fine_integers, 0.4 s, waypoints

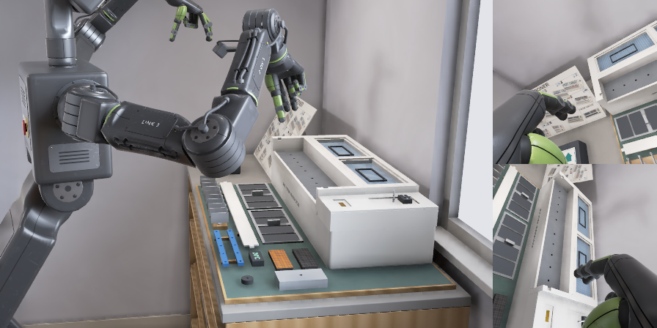R 462 -268 396, 22 -12 -97, 59 81 4, 96, tips 15 -12 123, 23 106 124, 6 106 125, -10 40 66, -22 39 59. L 452 363 519, 0 0 -100, -100 0 0, 96, tips 15 12 123, 23 -106 124, 6 -106 125, -10 -40 66, -22 -39 59. Base. Camera -155 -1471 639, 38 89 -26, 92 -40 1
46180,-26829,39592,9051,27425,-639,9600,1506,-1229,12299,2325,10553,12429,613,10631,12533,-974,4035,6627,-2161,3939,5948,45170,36257,51890,22209,-22194,-7,9600,1509,1230,12299,2322,-10554,12429,615,-10617,12530,-972,-3993,6607,-2160,-3940,5949,0,0,0

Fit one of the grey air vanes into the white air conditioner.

46151,-26788,39593,9058,27447,-695,9600,1492,-1200,12307,2312,10563,12425,618,10632,12533,-981,4066,6659,-2069,3880,5915,45185,36325,51861,22218,-22207,-27,9600,1503,1201,12308,2309,-10566,12424,621,-10618,12530,-977,-4018,6631,-2066,-3880,5914,1105,5140,-430
